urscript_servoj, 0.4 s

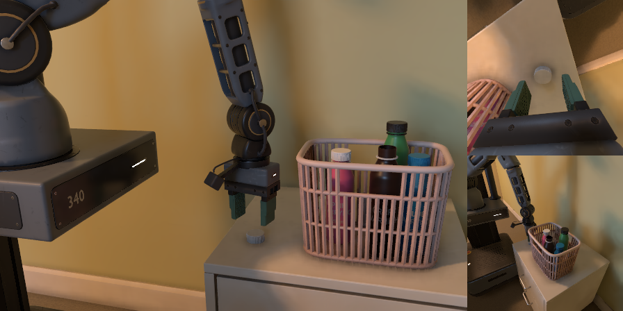R joints -44 52 113 0 14 -30, 335 270 56, 0 0 -100, -96 26 0, 56. Torso joints 295. Camera 572 -538 408, -31 91 -27, 95 31 -4
servoj([-0.7764, 0.9140, 1.9809, -0.0018, 0.2510, -0.5249])
rq_move(103)
set_torso([0.295])

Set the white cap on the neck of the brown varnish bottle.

servoj([-0.7731, 0.9308, 1.9724, 0.0008, 0.2401, -0.5295])
